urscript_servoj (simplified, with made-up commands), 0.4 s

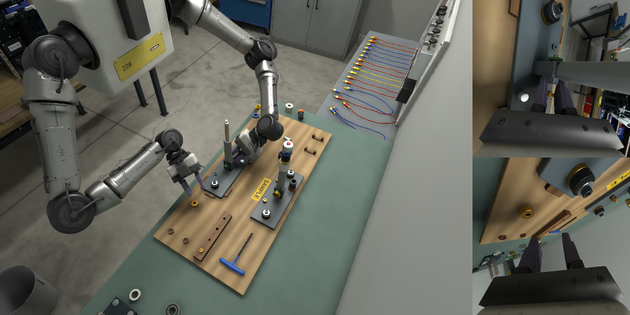R joints 30 40 -80 129 -9 -102 -61, 373 -171 99, 68 -24 -70, 56 78 27, 37. L joints 51 28 -84 85 108 -70 -35, 395 32 64, -55 -53 -65, -77 1 64, 15. Torso joints 470. Base. Camera 754 -534 865, -33 54 -77, 86 51 -1
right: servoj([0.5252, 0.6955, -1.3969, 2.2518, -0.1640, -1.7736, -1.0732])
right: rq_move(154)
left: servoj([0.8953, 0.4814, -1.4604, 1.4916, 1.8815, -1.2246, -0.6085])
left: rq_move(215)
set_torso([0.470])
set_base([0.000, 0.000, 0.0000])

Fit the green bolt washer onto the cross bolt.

right: servoj([0.5487, 0.6449, -1.5467, 2.1128, -0.3410, -1.9009, -1.2279])
left: servoj([0.8943, 0.4815, -1.4575, 1.4907, 1.8859, -1.2249, -0.6139])
left: rq_move(232)
set_base([0.000, 0.000, 0.0002])
